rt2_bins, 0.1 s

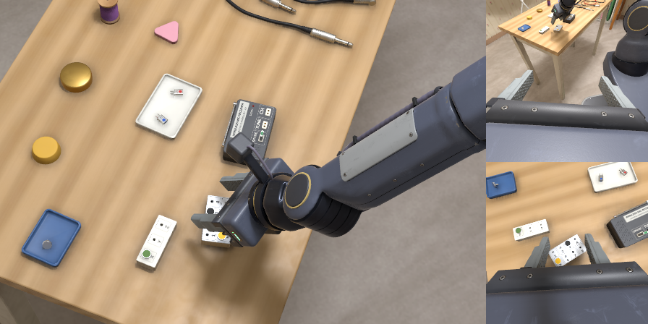R 338 -530 57, 33 -53 -78, -85 -53 0, 58. L 393 31 227, -18 -87 -46, -96 25 -9, 110. Camera 552 -111 1045, -24 -41 -88, -91 41 6

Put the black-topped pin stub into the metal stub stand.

0 123 136 138 128 128 128 28 128 128 128 128 128 128 0
